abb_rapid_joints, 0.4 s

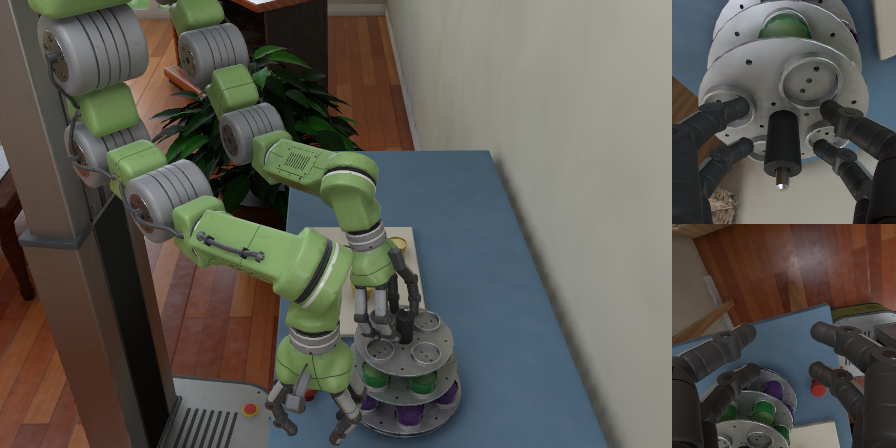R joints 40 -8 80 35 129 136 -84, 428 -491 202, 0 0 -100, -99 12 0, 42, tips 19 -29 146, 18 29 147, -18 29 146, -18 -29 146. L joints -49 39 1 66 137 107 81, 520 -248 161, 32 -13 -94, 39 92 0, 54, tips 19 35 146, 18 -35 147, -18 -34 146, -18 34 146. Torso joints 817. Base. Camera 518 -1054 919, -9 81 -58, 99 12 0
T_ROB_R: MoveAbsJ [40.2,-7.7,80.1,34.6,129.1,136.0,-84.1], vmax, fine, tool0;
T_ROB_R: g_MoveTo 41.7;
T_ROB_R: Set_thumb [18.9,-28.8,146.3];
T_ROB_R: Set_index [18.4,28.9,146.8];
T_ROB_R: Set_middle [-18.4,28.8,146.3];
T_ROB_R: Set_ring [-18.4,-28.7,146.3];
T_ROB_L: MoveAbsJ [-48.9,39.0,1.0,66.4,137.3,106.8,81.1], vmax, fine, tool0;
T_ROB_L: g_MoveTo 54.2;
T_ROB_L: Set_thumb [18.5,35.3,146.4];
T_ROB_L: Set_index [18.4,-34.9,146.7];
T_ROB_L: Set_middle [-18.4,-33.7,146.2];
T_ROB_L: Set_ring [-18.4,33.6,146.3];
Set_torso [817.1];
Set_base [0.0,0.0,0.0];

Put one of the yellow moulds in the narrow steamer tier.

T_ROB_R: MoveAbsJ [40.2,-7.7,80.2,34.7,129.1,136.0,-84.2], vmax, fine, tool0;
T_ROB_R: g_MoveTo 41.6;
T_ROB_R: Set_thumb [19.0,-28.0,146.2];
T_ROB_R: Set_index [18.4,29.5,146.7];
T_ROB_R: Set_middle [-18.4,28.9,146.2];
T_ROB_R: Set_ring [-18.4,-28.4,146.2];
T_ROB_L: MoveAbsJ [-51.1,29.4,9.5,79.8,124.7,126.1,73.9], vmax, fine, tool0;
T_ROB_L: g_MoveTo 53.7;
T_ROB_L: Set_thumb [18.5,34.7,146.3];
T_ROB_L: Set_index [18.4,-34.2,146.6];
T_ROB_L: Set_middle [-18.4,-34.1,146.2];
T_ROB_L: Set_ring [-18.4,34.0,146.3];
